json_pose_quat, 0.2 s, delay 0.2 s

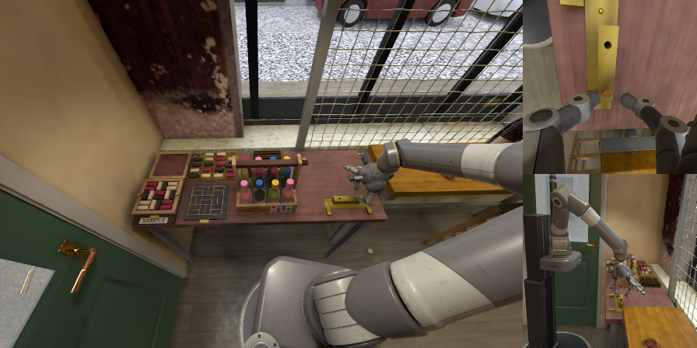R 522 -171 944, 10 2 -99, 97 22 10, 29, tips 0 -27 176, 30 125 157, 0 25 178, -30 122 159. Base. Camera 12 170 1665, 59 11 -80, 18 -98 0
{"arm": {"position": [0.522, -0.171, 0.944], "rotation": [0.034, 0.625, 0.779, 0.039], "gripper": 0.029, "thumb": [0.000, -0.027, 0.176], "index": [0.030, 0.125, 0.157], "middle": [0.000, 0.025, 0.178], "ring": [-0.030, 0.122, 0.159]}, "base": [0.000, 0.000, 0.000]}

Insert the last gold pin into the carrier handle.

{"arm": {"position": [0.520, -0.171, 0.919], "gripper": 0.021, "thumb": [0.000, -0.023, 0.176], "index": [0.030, 0.124, 0.157], "middle": [0.000, 0.021, 0.178], "ring": [-0.030, 0.125, 0.156]}}
